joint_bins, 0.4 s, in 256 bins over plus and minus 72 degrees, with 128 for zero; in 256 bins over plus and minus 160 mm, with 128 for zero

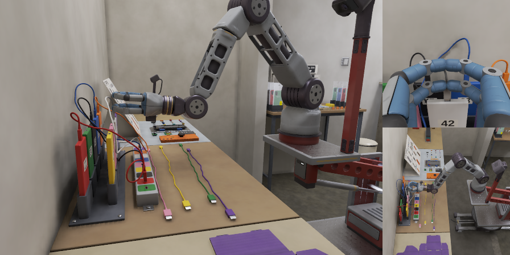R joints -17 41 111 18 -70 81, 1052 150 219, 99 0 10, -1 -100 1, 0, tips 19 -5 131, 18 5 131, -18 8 130, -18 -7 130. Torso joints 336. Base. Camera 1008 977 310, -23 -95 -21, -97 23 0

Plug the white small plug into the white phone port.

128 130 128 128 126 129 0 128 128 128 128 128 128 128 128 128 128 128 128 128 128 128 128
